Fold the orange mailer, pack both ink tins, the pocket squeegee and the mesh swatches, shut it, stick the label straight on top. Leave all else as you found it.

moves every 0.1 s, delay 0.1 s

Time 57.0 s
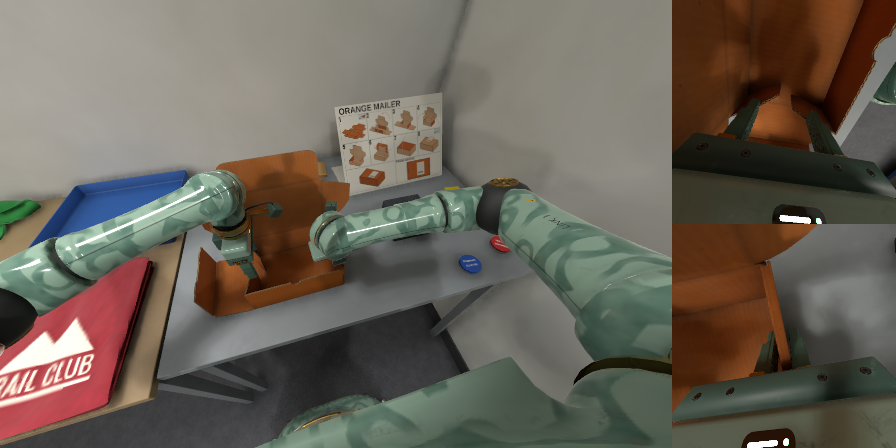C549 R497631338495591542595492529014e571566318 L449616321500600501526501403066e397564271 E484549

R500502501
R501502501501501500500
hold
R502501501501501499497
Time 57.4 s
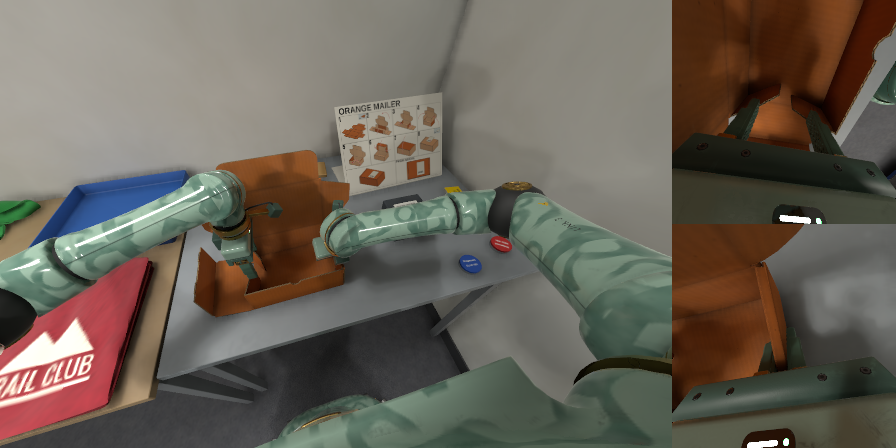C549 R496631337487591540596501529009e575567316 L449616321500600501526501403066e397564271 E484549

R502501501501500499497
R502501501501500499497
R502501501501501499497
R502501501501501499497
R502501501501500499497
R502501502501500499497
R502501502501501499497
R502501502500501499497
hold
R502501501501500499497
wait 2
R501506501
R500511501
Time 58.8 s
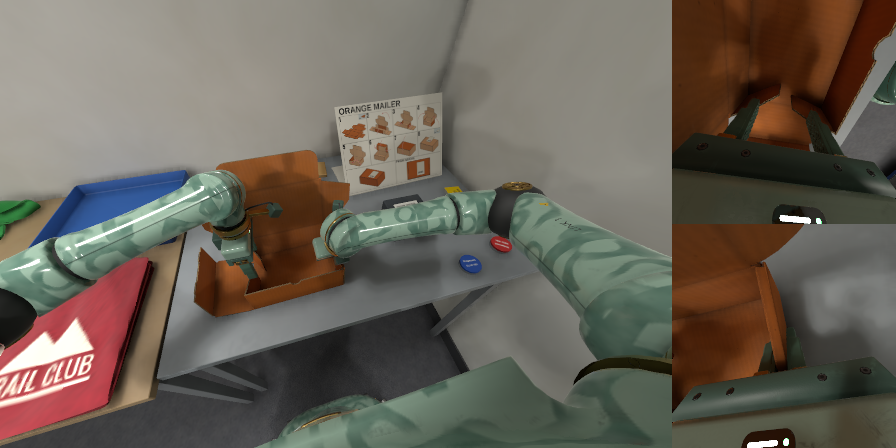C549 R496631337486591540596501529009e575567316 L449617321500600501526501403066e397564271 E484549

hold
hold
R501507501500501498510
R501503501500501498517
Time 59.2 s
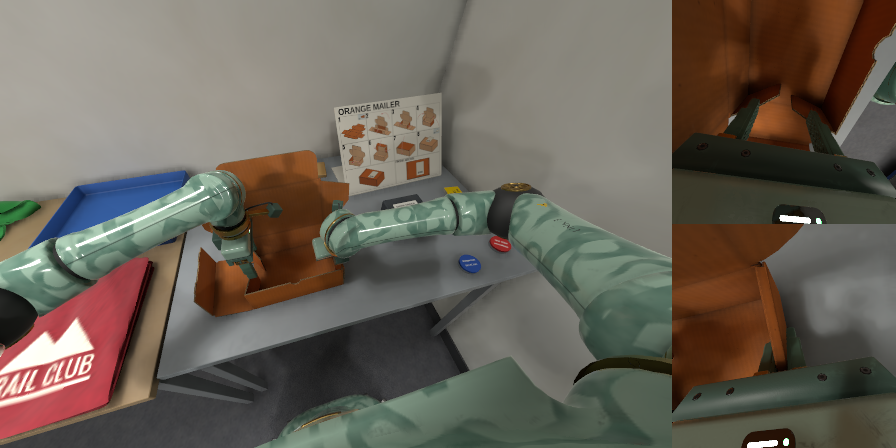C549 R496631338486590541596501530009e575568317 L449617321500600501526501403066e397565271 E484549

R503501502501500495500
R506500503503500491500 L498506498
R506500503504501489500e485495505
R504502502503501490500e485496505
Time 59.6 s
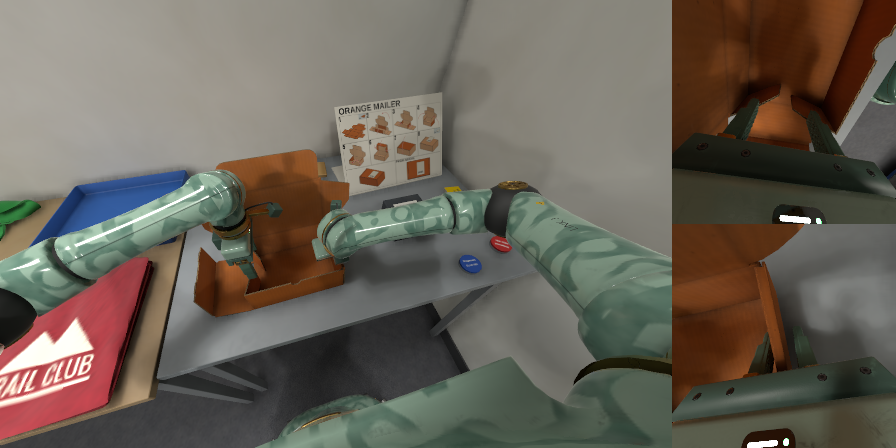C549 R497631338493591542595494529026e573567317 L449616321500600501526501403067e397564271 E484549

R502504501502500494500
R502507501
R502509501
R502511501
